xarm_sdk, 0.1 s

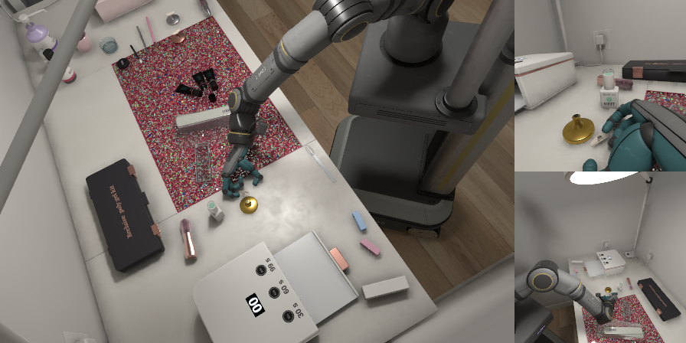R 358 457 750, -59 49 -64, 64 77 0, 25, tips 14 14 91, 14 65 91, 5 37 63. Camera 114 765 1602, 25 -38 -89, -94 -30 -14
arm.set_servo_cartesian([357.8, 456.9, 750.3, 179.9, -50.1, 140.3])
arm.set_gripper_position(259)
arm.move_thumb(13.6, 13.8, 90.5)
arm.move_index(13.7, 65.0, 91.2)
arm.move_middle(5.3, 36.9, 62.8)

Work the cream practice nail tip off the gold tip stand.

arm.set_servo_cartesian([357.3, 451.6, 749.6, 180.1, -50.1, 140.1])
arm.set_gripper_position(264)
arm.move_thumb(12.9, 14.1, 90.6)
arm.move_index(13.3, 64.3, 91.5)
arm.move_middle(5.3, 37.0, 62.8)
